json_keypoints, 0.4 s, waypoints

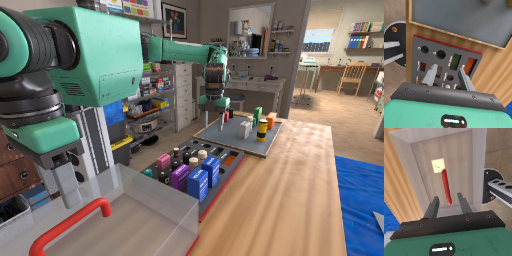R 364 -461 409, 0 1 -100, -97 25 0, 46. L 491 71 321, 0 0 -100, 98 -18 0, 54. Camera 627 -613 608, -29 87 -39, 95 31 -1
{"right": {"points": [363.9, -461.8, 528.8, 396.3, -469.2, 408.9, 332.3, -452.9, 408.8]}, "left": {"points": [491.4, 71.2, 440.8, 527.6, 64.7, 320.7, 454.7, 78.0, 320.9]}}

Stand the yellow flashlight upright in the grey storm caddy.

{"right": {"points": [364.1, -461.4, 528.8, 396.5, -468.9, 408.9, 332.5, -452.6, 408.8]}, "left": {"points": [606.0, 171.7, 456.4, 642.6, 168.3, 336.2, 568.9, 176.4, 336.5]}}
